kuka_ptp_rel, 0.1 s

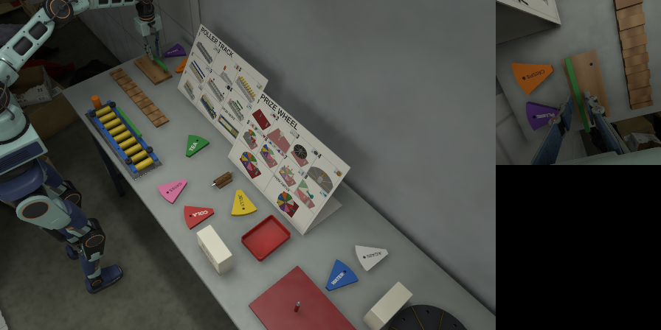R joints -30 75 -37 41 38 72 95, 684 217 83, 0 0 -100, -100 -1 0, 27. Torso joints 445. Base. Camera 97 -1167 1223, 38 46 -80, 78 -62 1

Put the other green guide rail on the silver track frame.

PTP_REL {A1 0.12, A2 0.71, A3 0.23, A4 -0.18, A5 0.06, A6 -0.60, A7 0.02}
